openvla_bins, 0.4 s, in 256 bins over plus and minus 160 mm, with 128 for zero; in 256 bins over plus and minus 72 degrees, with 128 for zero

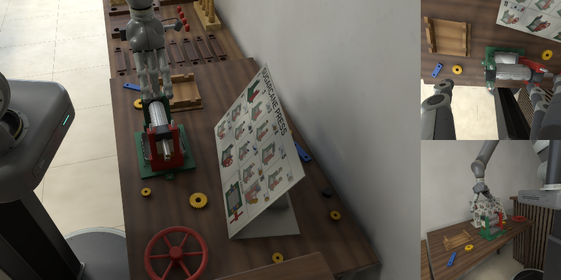R -170 -189 992, 1 71 71, 27 68 -68, 152, tips 0 -93 176, 30 124 157, 0 90 178, -30 124 157. Base. Camera 845, 0 -69 -73

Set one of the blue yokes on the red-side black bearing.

166 131 110 127 109 110 210 128 138 128 128 128 128 128 115 128 128 128 128 128 128 128
